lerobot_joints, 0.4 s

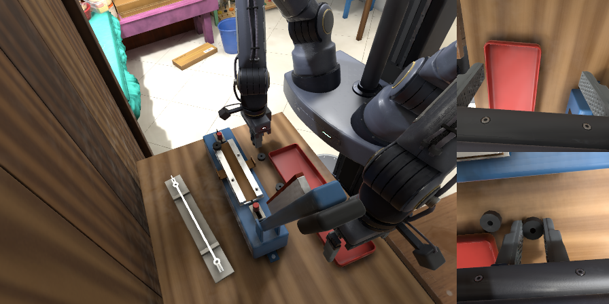R joints -22 43 6 116 -37 37 67, 366 -41 32, -1 0 -100, -13 -99 0, 22. L joints 25 15 6 108 -26 53 -102, 390 366 126, 0 0 -100, 99 -13 0, 110. Torso joints 514. Base. Camera 658 457 666, -24 -60 -76, -88 47 -10
{"right_j1.pos": -22.0, "right_j2.pos": 43.3, "right_j3.pos": 5.6, "right_j4.pos": 115.7, "right_j5.pos": -37.3, "right_j6.pos": 37.1, "right_j7.pos": 67.0, "right_grip.pos": 20, "left_j1.pos": 25.0, "left_j2.pos": 15.0, "left_j3.pos": 6.1, "left_j4.pos": 108.3, "left_j5.pos": -25.9, "left_j6.pos": 52.6, "left_j7.pos": -101.6, "left_grip.pos": 100, "t1.pos": 513.6, "forward.pos": 0.0, "left.pos": 0.0, "turn_left.pos": 0.0}

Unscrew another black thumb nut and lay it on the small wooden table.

{"right_j1.pos": -22.7, "right_j2.pos": 45.5, "right_j3.pos": 3.8, "right_j4.pos": 116.2, "right_j5.pos": -39.0, "right_j6.pos": 33.9, "right_j7.pos": 68.6, "right_grip.pos": 33, "left_j1.pos": 25.0, "left_j2.pos": 15.0, "left_j3.pos": 6.1, "left_j4.pos": 108.3, "left_j5.pos": -25.9, "left_j6.pos": 52.6, "left_j7.pos": -101.6, "left_grip.pos": 100, "t1.pos": 513.6, "forward.pos": -0.2, "left.pos": -0.1, "turn_left.pos": 0.0}
